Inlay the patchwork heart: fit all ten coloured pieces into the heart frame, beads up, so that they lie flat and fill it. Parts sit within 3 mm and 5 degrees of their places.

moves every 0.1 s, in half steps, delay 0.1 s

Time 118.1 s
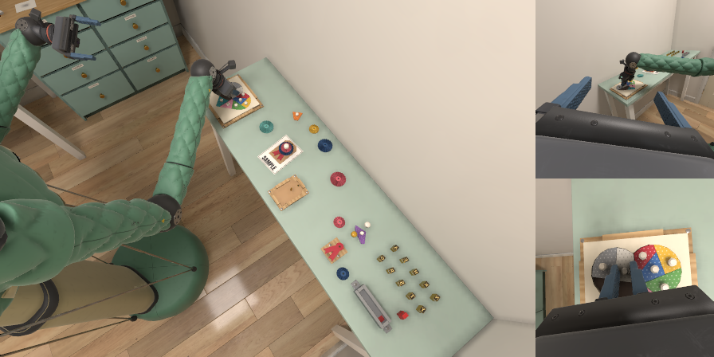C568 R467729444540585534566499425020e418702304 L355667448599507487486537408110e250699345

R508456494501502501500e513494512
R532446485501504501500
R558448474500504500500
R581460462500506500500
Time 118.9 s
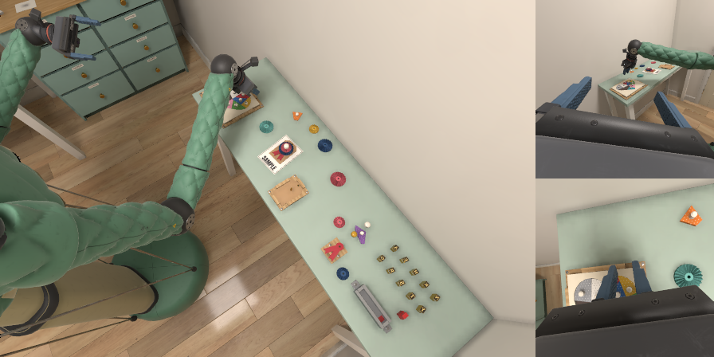C568 R494716433541585532561500421027e432701300 L355667448599507487486537408110e250699345

R604496455499506501500e556488488
R605498454500508500500e557488487
R603500453500508500500
R594506457500506500500
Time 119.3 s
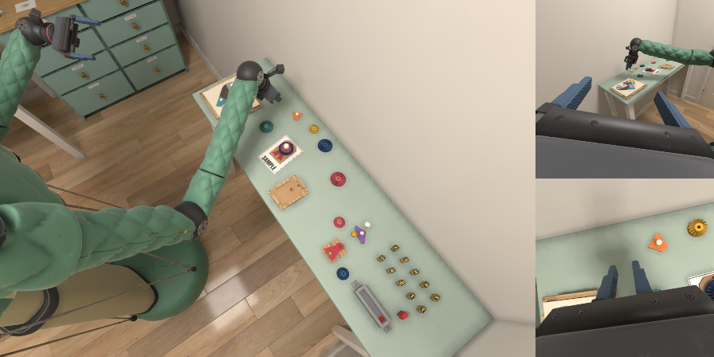C568 R516717424542586529557500418027e442699295 L355667448599507487486537408110e250699345

R583508464500504500500
R565516469500504500500
R548520476500504500500
R529520485
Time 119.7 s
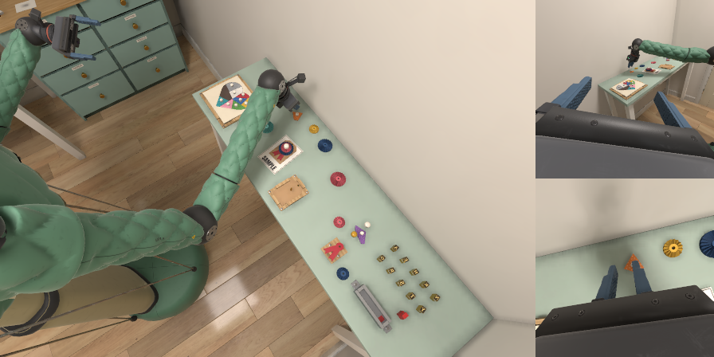C568 R529720418543586528555500416027e448698293 L355667448599507487486537408110e250699345

R512516492
hold
R500502497
hold
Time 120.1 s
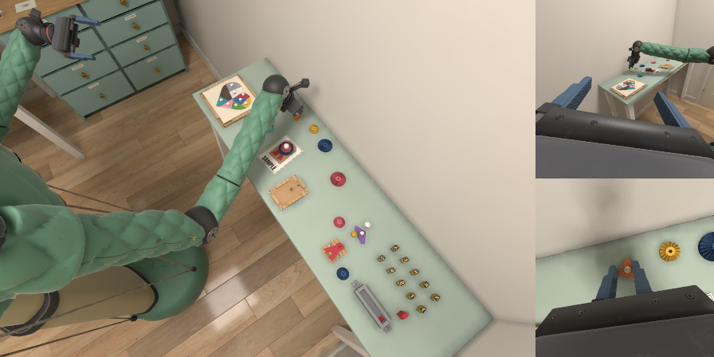C568 R532723417543586528554500416027e449698292 L355667448599507487486537408110e250699345

hold
R501506496
R501516496
R501522496
R503520497
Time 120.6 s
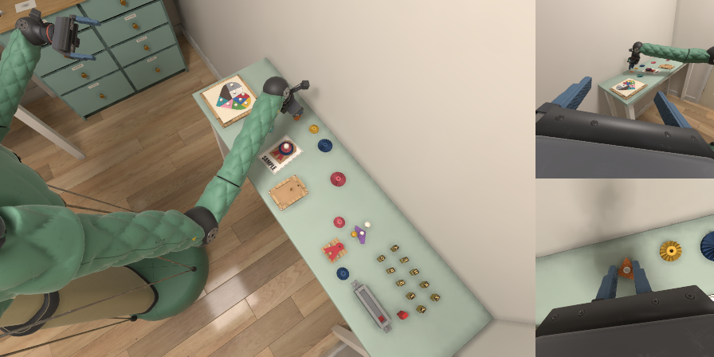C568 R532725417543586528554500416027e448698292 L355667448599507487486537408110e250699345

R503522497
R500520497
R500514497
R500506497
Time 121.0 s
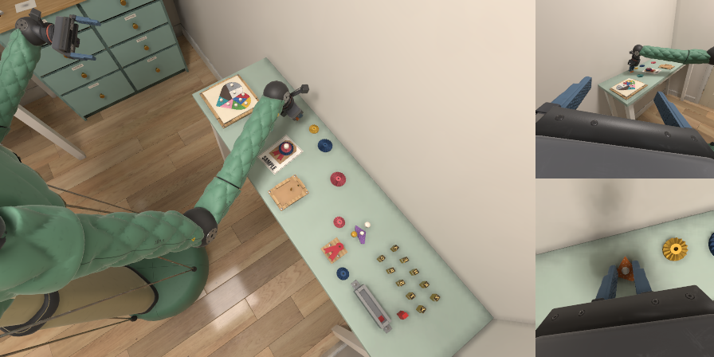C568 R532730417543586528554500416027e448698292 L355667448599507487486537408110e250699345

hold
hold
R500496497500500500480
hold
hold
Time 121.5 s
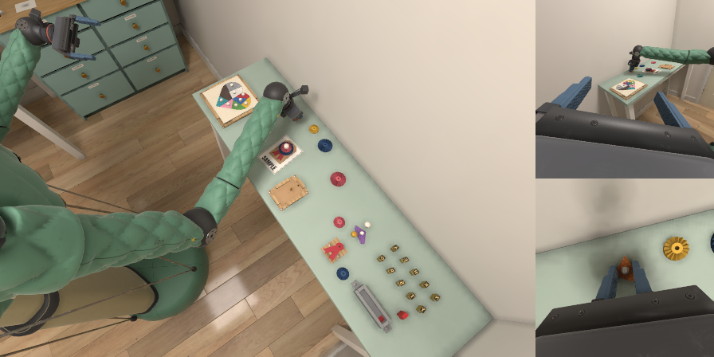C568 R532731417543586528554500416027e448699292 L355667448599507487486537408110e250699345

hold
hold
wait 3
R501484499
R497466500501498501500
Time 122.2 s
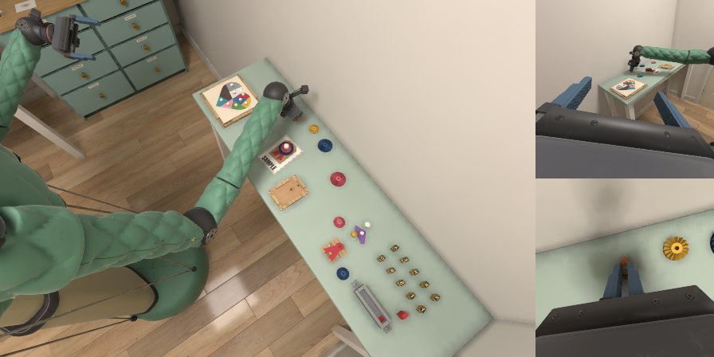C568 R532730417543586527554500416011e448699292 L355667448599507487486537408110e250699345

R483448504501490501500
R465438509500478500500
R437444519500470500500
R415458526500466500500
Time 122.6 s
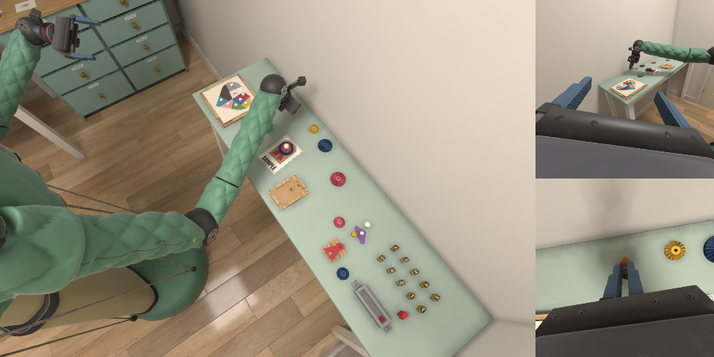C568 R525719419539586533565500424011e448699290 L355667448599507487486537408110e250699345

R403476531500466500500e493504496
R397486532500466500500
R397494532501466501500
R396496533501464501500
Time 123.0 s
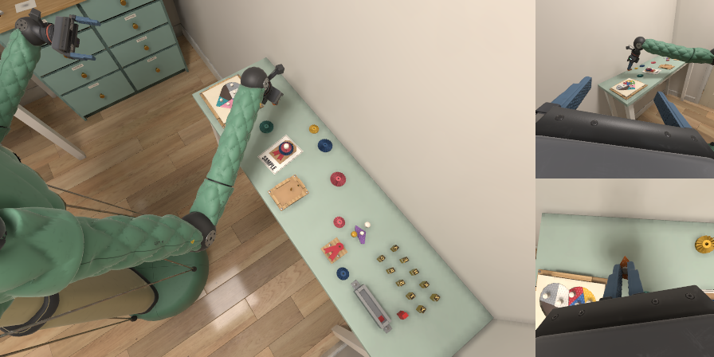C568 R506715426531586541580499440011e447700289 L355667448599507487486537408110e250699345

R397498532501464501500
R398498530500466500500
R394500532500464500500
R397500532501464501500
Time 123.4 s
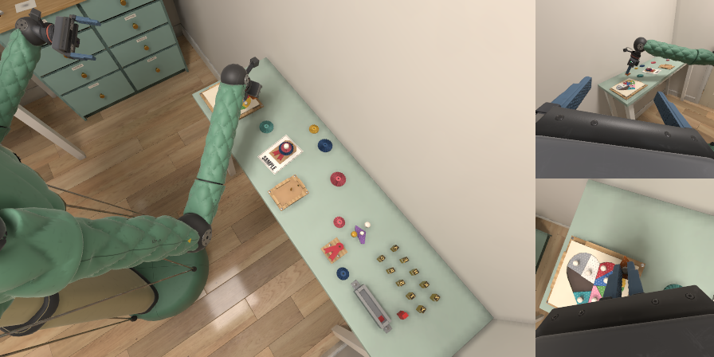C568 R484715433520586548593499462011e443701288 L355667448599507487486537408110e250699345

R403504529501468501500
R415508524500472500500
R432516520500476500500
R447520515501478501500
